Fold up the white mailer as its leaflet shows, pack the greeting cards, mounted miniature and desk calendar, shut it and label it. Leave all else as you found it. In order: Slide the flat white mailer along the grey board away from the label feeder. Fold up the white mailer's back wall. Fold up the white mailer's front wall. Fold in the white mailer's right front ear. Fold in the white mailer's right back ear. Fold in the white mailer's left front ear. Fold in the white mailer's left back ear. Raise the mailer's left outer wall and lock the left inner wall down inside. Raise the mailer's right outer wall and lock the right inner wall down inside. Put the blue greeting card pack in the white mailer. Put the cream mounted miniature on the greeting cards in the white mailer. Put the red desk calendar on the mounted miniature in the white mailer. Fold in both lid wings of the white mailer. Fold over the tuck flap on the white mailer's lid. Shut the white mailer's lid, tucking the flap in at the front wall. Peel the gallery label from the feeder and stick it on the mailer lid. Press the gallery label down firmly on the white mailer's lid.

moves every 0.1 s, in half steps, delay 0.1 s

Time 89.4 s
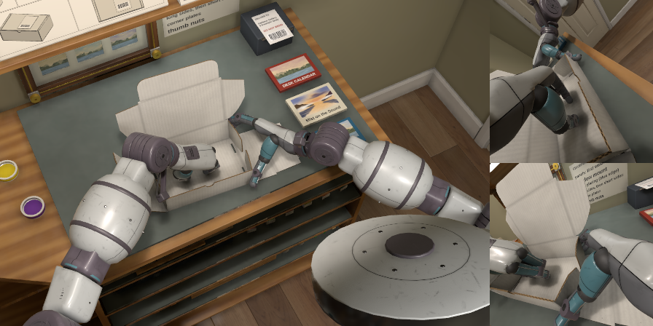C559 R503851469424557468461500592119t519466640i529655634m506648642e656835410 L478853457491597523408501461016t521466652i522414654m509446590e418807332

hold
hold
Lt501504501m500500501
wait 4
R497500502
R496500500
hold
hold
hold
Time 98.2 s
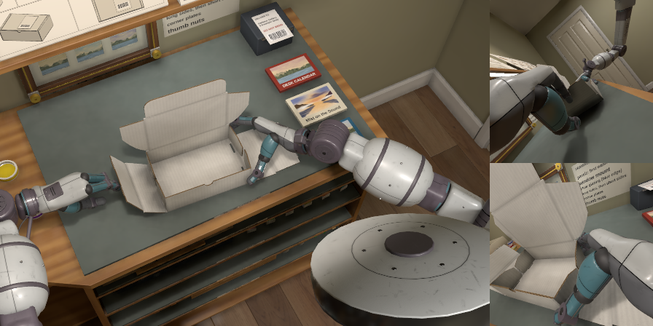C559 R503850470425557467458499591119t521474644i530646643m506641649e656833411 L426842434560572536434569472022t521472653i523412655m509446593e416816310

Rm500496501
hold
Rt499500500 L502498499
hold
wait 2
Rm500498501 L520496506502500496500
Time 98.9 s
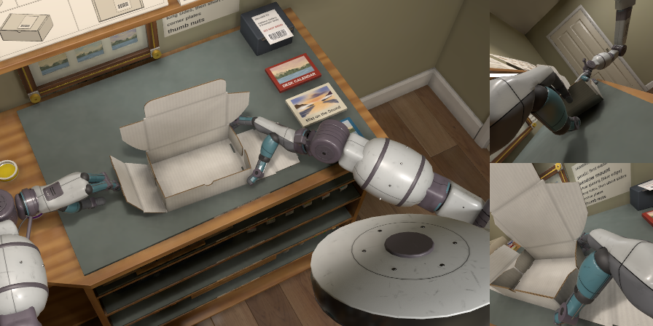C559 R503850470425557467458499591119t521473644i530646643m506641649e656834411 L426842434560572536433569472022t521472653i523412655m509446593e416816309

Rt500501500m500500501 L541490512503498493500
Rt500499500i500501500m500501500 L554486518503498493500
Rt500499499i500501499m500500499 L551482517503498493500
Rt499498499i500502499m500500499 L551484520503500493500e508512502
Rt499498499i500502498m500501498 L549486521503500493500i499500500
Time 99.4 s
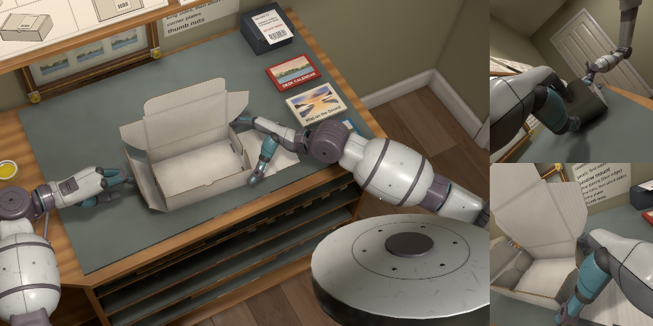C559 R503851470425557466458499591119t521472644i530647642m506642649e656833411 L436839437563568538437573473022t521472653i523412655m509446593e419819309

Rt500497498i500502498m500502498 L550488523503500493500
L552496522503500493500
Rt499499498 L552502522
Rt501500499 L549506521500500500500
Rt501499499m500499500 L542508518497500507500i500499500e500498507
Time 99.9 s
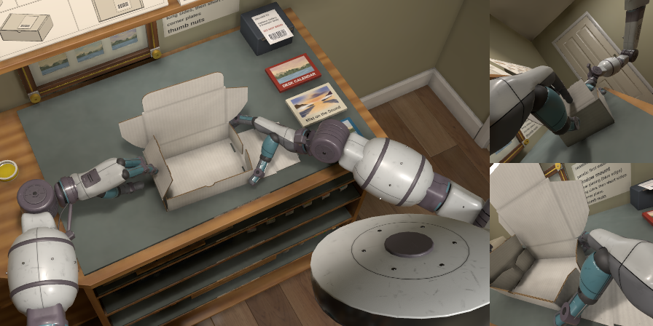C559 R503851470425557466458499591119t520473643i530650640m506645647e656834411 L450837444565565539440576474022t521472653i522412655m509446593e423824312

Rt501496498m500499501 L533508515494500516500
L519506507488500526500
Rt502498499m500499501 L515504505485500533500
Rt503500500 L509504504484498538500i499499500
Rt503501501 L510506505482500540500
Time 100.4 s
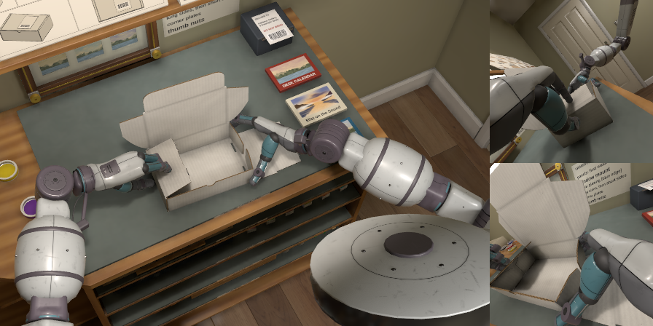C559 R503850470425557466458499591119t519469641i530650640m506644647e656834411 L455839445551579533427561469023t521472653i522412655m509446593e419819313

Ri500499501 L512508504482500540500
L512510504484500538500
Rm500499500 L512510504484500538500e480454525
Ri501498501 L510512505483500537500e483454532
L509516506483500537500
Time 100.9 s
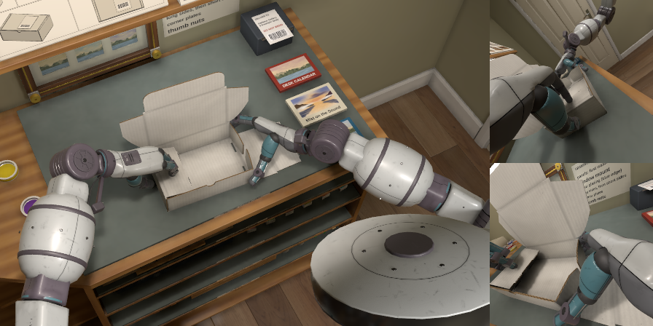C559 R503850470425557467458499591119t521469642i530650640m506644647e656834411 L457842446521596521412527462023t521472653i522411655m509446593e413808317

Rt501502501 L509522504484500538500
Rt501502500 L507522503482500540500i500501500
L507520503482500540500
L507518503484500538500
L507514503484500538500
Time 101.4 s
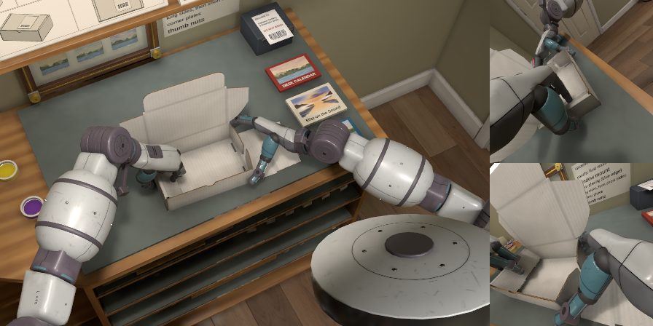C559 R503851470425557467459499591119t521471642i530650640m507644647e656834411 L457847446488599506408491461023t521472653i522411655m509446593e411799327

L509512504481500538500
Rt501499500 L508510505483500537500i500502500
Ri500498501 L505508504489500524500
hold
hold
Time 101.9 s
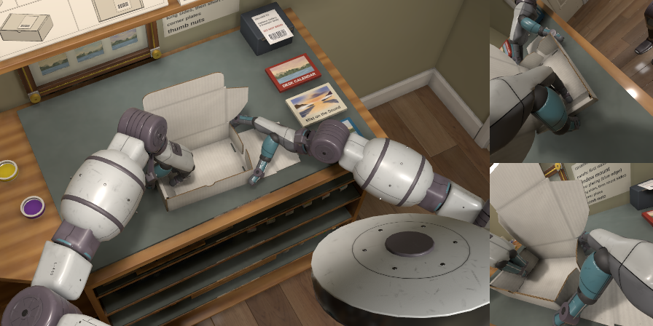C559 R503851470425557466458499591119t522470642i530649640m507644647e656834411 L458849447462592495415462463022t521472653i522412655m509446593e414794340

Ri499499500
Rt499500500
hold
L500500500
R502498499i500501500
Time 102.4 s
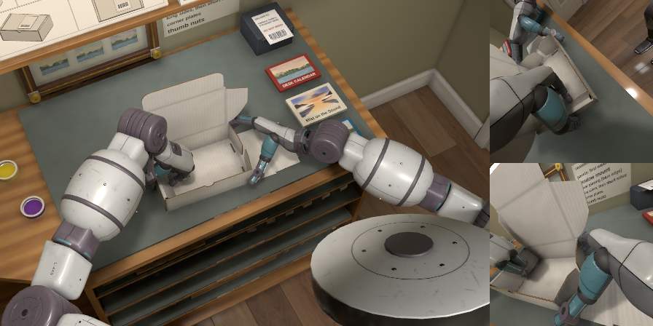C559 R503850470425557466458499591119t522470642i530648640m507644647e656834411 L458849447462592495415463463022t521472653i522412655m509446593e414794340

hold
hold
Ri500499501
Ri500498502
R508500505t500496498i500502499m500504497 Lt500498500
R524500511500504500500t500494497i500505496m500509492 L497502499t500496500i500499500
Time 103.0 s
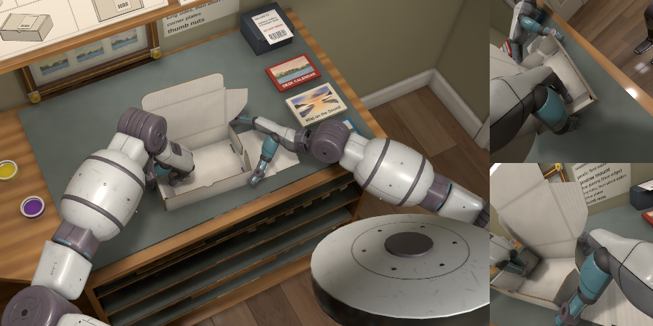C559 R504850470425557466458499591119t522469642i530648641m507644647e657833411 L458848447462592495415463463022t521472653i522412655m509446593e414794340

R535500514t500494496 L497504499i500499500
R538502507497504499500i500502498m499505495 L494504499499502503500t500497500
R533502496497504499500t500499499i500499500 Lt500497500
R526504481 L494502499
R521506473 L494502499t500497500
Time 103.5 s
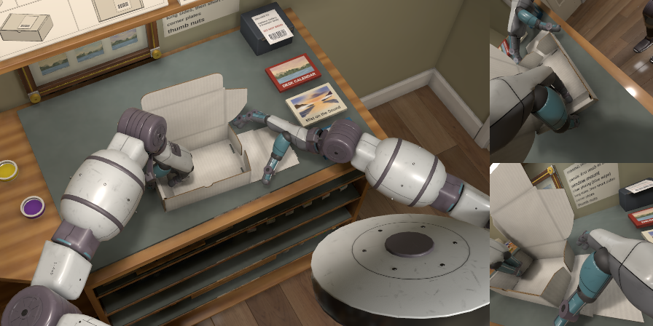C559 R512851470424557468462500592119t521463638i530652638m506653639e664831408 L457849446461592495415462464018t522467653i522411655m509446593e414794339

R513510473 L494502499499500503500
R508516479 L496504500t500497500
R503522486 Li501505499
R500520493 L498502501t500497499i501506499m500500498
Lt500496499i501506499m500500497
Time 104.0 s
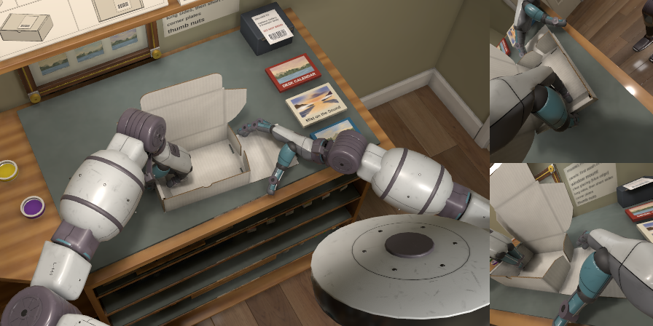C559 R514853465424557469462499592119t521463638i530651638m509655638e667832404 L456849446460591495415461464015t522464653i523412654m509446593e414794339

Rm497497502 Lt500495499i500506499m500500497
Rm496496502 Lt500495499i500506499m500500497
R497508499m495496502 Lt500494499i500507499m500500497
Rm494495503 Lt500493498i501508499
Lt500492498i501508499m500500498
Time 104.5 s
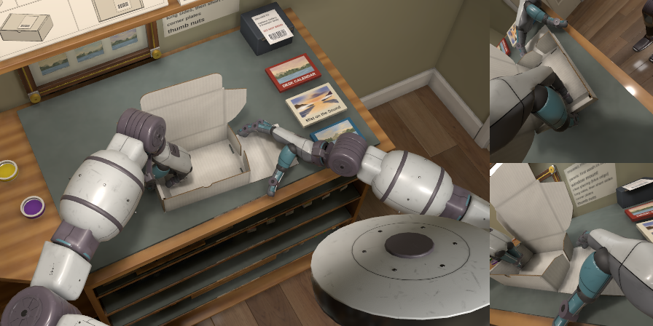C559 R514854465424557470462498593119t521463638i530651638m509655638e667833404 L456849446460592495415461464013t522463653i523414654m509446588e414794339

Rm493495503 Lt500490498i501510498
Rm493494503 Lt501490498m500500498
Lt501489497i502512497
L498500501501500494500t501488497i502513497
Rm493493503 L494498499507500481500t501487497i502514497m500499499e490502473
L491496496512500474500t501486496
